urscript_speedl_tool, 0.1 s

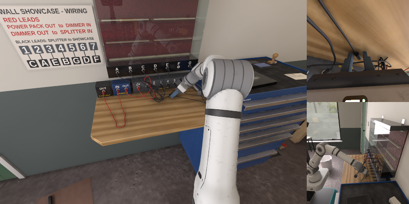R 125 462 708, -50 82 28, -50 0 -87, 26. Base. Camera 480, 0 59 81, 100 0 0

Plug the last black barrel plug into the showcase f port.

speedl(in_tool([-0.011, -0.002, 0.031, 0.00, 0.00, 0.00]), a=5)
rq_move(195)
set_base([0.000, 0.000, 0.00])
